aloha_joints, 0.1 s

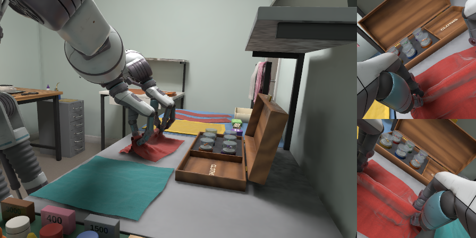R joints 85 33 -114 125 23 -86 115, 491 -24 835, -2 1 -100, 99 -14 -2, 0, tips 22 49 154, 31 66 155, 5 61 155. L joints 51 55 -71 122 22 -62 60, 545 156 836, -1 0 -100, -97 24 1, 0, tips 21 -48 154, 31 -64 155, 6 -62 154. Torso joints 541. Camera 648 -844 1096, -3 98 -22, 100 5 6
[0.896, 0.965, -1.235, 2.136, 0.389, -1.085, 1.042, 0.00, 0.021, -0.048, 0.154, 0.031, -0.064, 0.155, 0.006, -0.062, 0.154, 1.486, 0.574, -1.994, 2.174, 0.397, -1.502, 2.007, 0.00, 0.022, 0.049, 0.154, 0.031, 0.066, 0.155, 0.005, 0.061, 0.155, 0.541]

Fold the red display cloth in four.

[0.909, 0.973, -1.225, 2.157, 0.412, -1.107, 1.036, 0.00, 0.022, -0.065, 0.148, 0.029, -0.052, 0.151, 0.007, -0.057, 0.152, 1.500, 0.580, -1.979, 2.195, 0.419, -1.517, 1.997, 0.00, 0.023, 0.068, 0.148, 0.030, 0.055, 0.151, 0.006, 0.056, 0.152, 0.541]
